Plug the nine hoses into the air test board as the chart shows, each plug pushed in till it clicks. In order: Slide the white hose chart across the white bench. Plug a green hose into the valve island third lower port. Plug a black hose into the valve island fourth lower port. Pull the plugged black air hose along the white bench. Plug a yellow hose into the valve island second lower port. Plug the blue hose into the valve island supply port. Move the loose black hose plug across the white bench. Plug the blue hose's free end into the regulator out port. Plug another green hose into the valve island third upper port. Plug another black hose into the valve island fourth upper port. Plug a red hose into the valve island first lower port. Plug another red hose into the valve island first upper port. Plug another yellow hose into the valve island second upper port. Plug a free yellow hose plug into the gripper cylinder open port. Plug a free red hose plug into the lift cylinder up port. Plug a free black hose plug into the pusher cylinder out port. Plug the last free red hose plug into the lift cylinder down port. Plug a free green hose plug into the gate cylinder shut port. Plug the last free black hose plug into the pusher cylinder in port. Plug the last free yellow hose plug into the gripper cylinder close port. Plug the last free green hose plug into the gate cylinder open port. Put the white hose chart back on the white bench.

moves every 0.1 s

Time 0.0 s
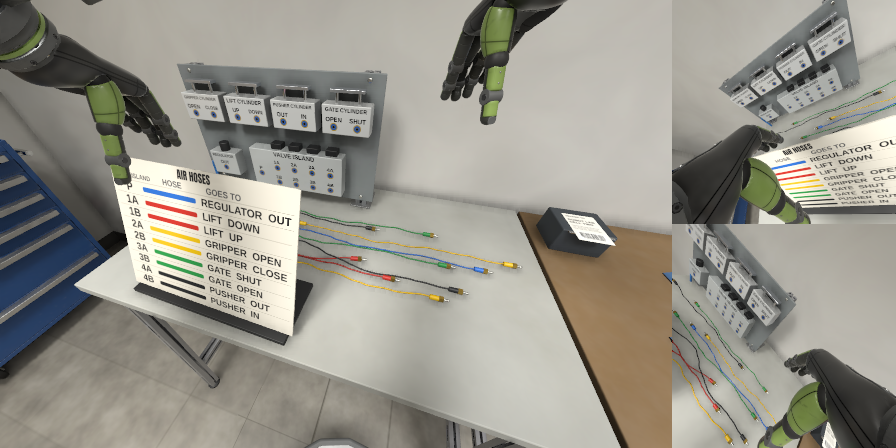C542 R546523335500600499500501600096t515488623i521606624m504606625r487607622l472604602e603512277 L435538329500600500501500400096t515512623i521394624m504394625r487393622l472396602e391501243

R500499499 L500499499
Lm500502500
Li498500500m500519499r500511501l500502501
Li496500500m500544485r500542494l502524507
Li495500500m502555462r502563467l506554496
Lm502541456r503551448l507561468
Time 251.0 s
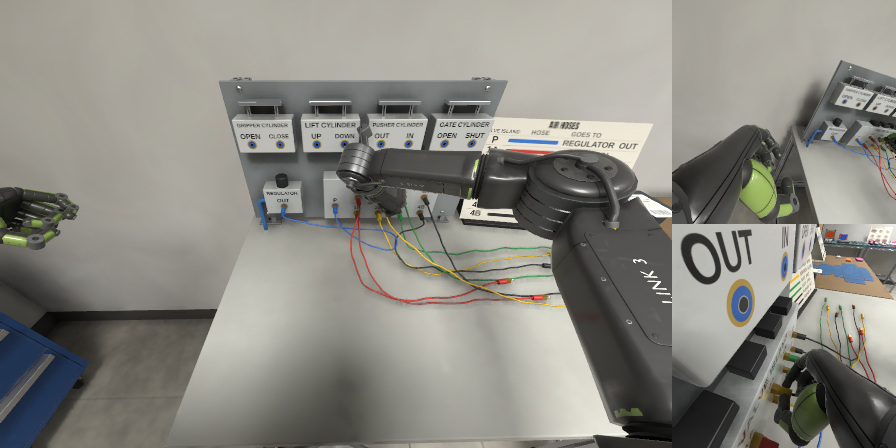C542 R532595377488584552599514500000t517537605i518558608m507545563r489543556l478541551e572542308 L393567323578561514518500402016t517475606i517432608m507457574r490460566l479461560e368555218

Rt500499500i500501500
Rt500496501i500503500
Rt500495501i499505500
Rt500491500i499511499m500499505r500500503l500499502
Rt500492500i499508499m500498507r500499504l501498506
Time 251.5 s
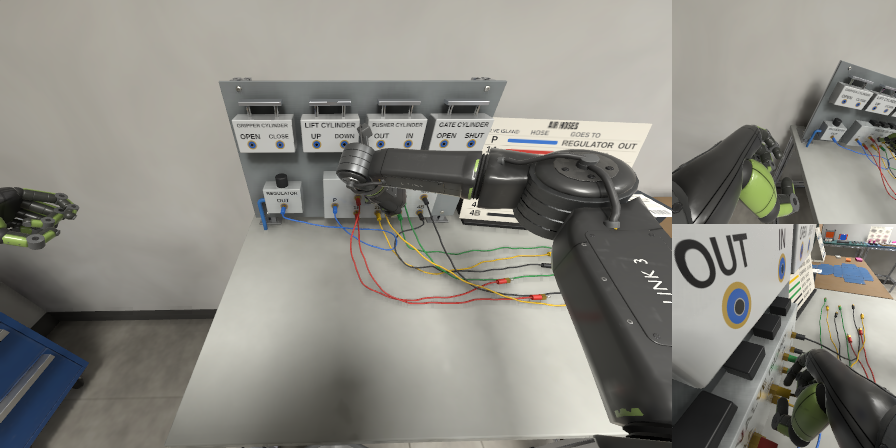C542 R532595377488584552599514500011t516529606i517566608m507544565r490542557l478541552e572542308 L393567323578561514518500402016t517475606i517432608m507457574r490460566l479461560e368555218

Rm500499509r500498507l501498505
Rr500499504l500500502 L502499499
R501496498m499501504r500501503l500500502 L509499502500500501500
R502492495i500499500r500500502l501499502 L517500505500501502500
R503485488501496500500m500500502l501499503 L530502510500502503500
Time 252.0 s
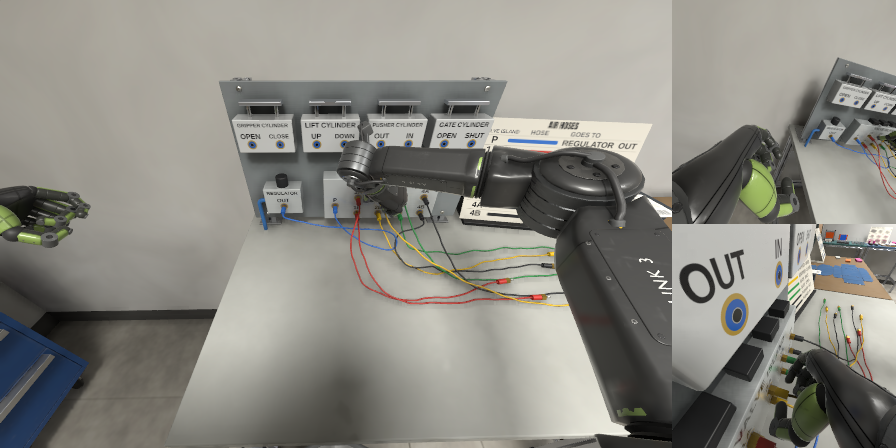C542 R532593376487584553599514501015t517526606i517568607m506543573r490541564l479539558e573541308 L398568325577563513517500401016t517475606i517432608m507457574r490460566l479461560e368555220

R505480480502492499500m500500501r500500502 L542503515500502503500
R513476473504487499500r500500502 L551504518499502504500
R521475470505482499500 L555505519499503505500
R535478476505479500500r500499501 L557505519500503505500
R547482485505478500500 L557505520500503505500
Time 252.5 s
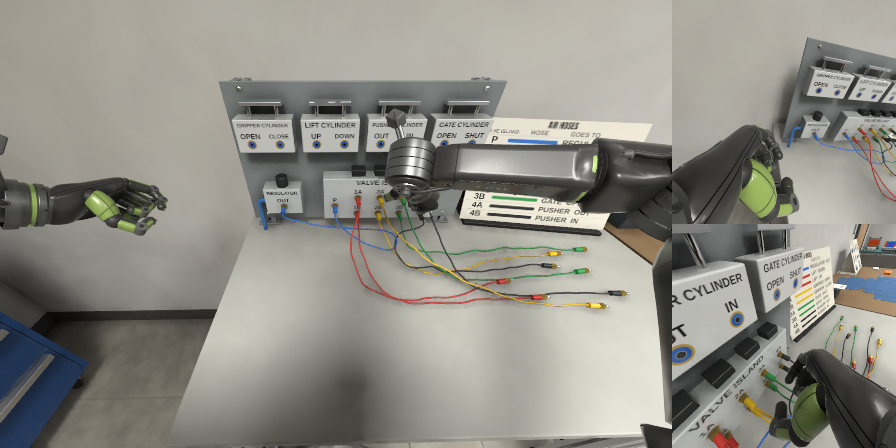C542 R543581363472580553594511533015t517525606i517568607m506543574r490541566l479539559e595534297 L426571335572569508511500401016t517475606i517432608m507457574r490460566l479461560e367556235

R557485491506478500500 L557505521499503505500
R562486494506477500500 L556505521499502505500e508503551
R562488491506477501500 L556506520500502505500e512501551
R559488484506477502500 L556505519500503505500e517501552
R555489474506478502500 L555506518500503505500e522500553
